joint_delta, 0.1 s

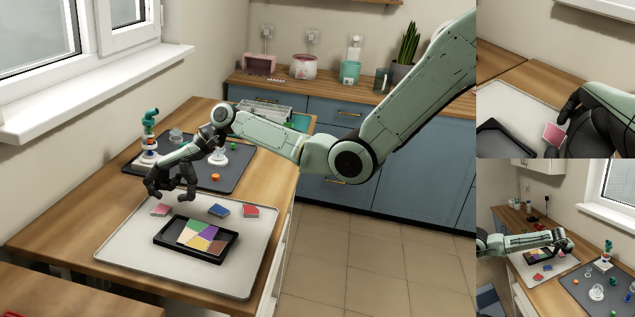R joints -3 21 73 33 -69 -25, 662 171 863, -17 30 -94, 87 49 -1, 24, tips 23 26 128, 23 86 130, 8 53 89, -13 48 80. Torso joints 731. Camera 12 751 1450, 53 -71 -46, -78 -63 6

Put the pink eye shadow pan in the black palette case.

R477487508459569613499t500500500m500500500r500500500
